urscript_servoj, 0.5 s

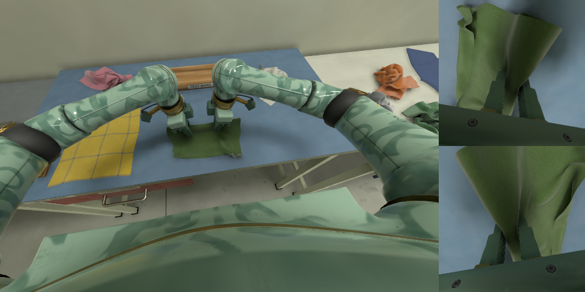R joints 68 25 -73 101 103 -108 15, 447 -49 920, 1 18 -98, -100 -1 -1, 18. L joints 70 26 -75 101 104 -106 14, 447 56 918, 0 -17 -99, 100 0 0, 18. Torso joints 348. Base. Camera 127 -10 1365, 47 -7 -88, -15 -99 0
servoj([1.1889, 0.4309, -1.2770, 1.7586, 1.7940, -1.8772, 0.2546]) # right
rq_move(213) # right
servoj([1.2174, 0.4515, -1.3145, 1.7580, 1.8120, -1.8461, 0.2411]) # left
rq_move(212) # left
set_torso([0.348])
set_base([0.000, 0.000, 0.0000])

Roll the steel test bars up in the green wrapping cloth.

servoj([1.2018, 0.4267, -1.2732, 1.7471, 1.8094, -1.8824, 0.2502]) # right
rq_move(229) # right
servoj([1.2286, 0.4466, -1.3099, 1.7435, 1.8245, -1.8501, 0.2329]) # left
rq_move(228) # left
set_base([0.000, 0.000, 0.0002])
